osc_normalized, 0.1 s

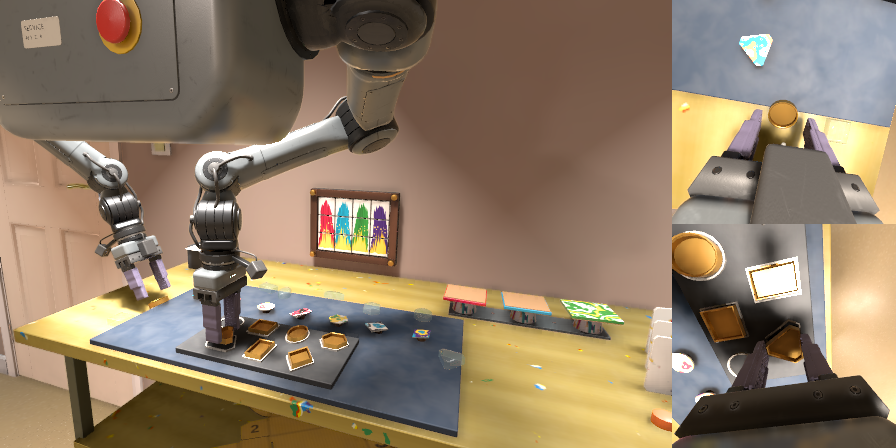R 198 72 52, 0 0 -100, -100 0 0, 46. L 316 358 46, 1 -40 -92, -100 0 0, 60. Base. Camera -350 -341 387, 92 33 -20, 34 -94 2

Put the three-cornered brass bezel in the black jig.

[0.000, 0.000, 0.000, 0.000, 0.000, 0.000, 0.19, 0.000, 0.000, 0.000, -0.004, -0.003, -0.002, -0.28, 0.000, 0.000, 0.000]
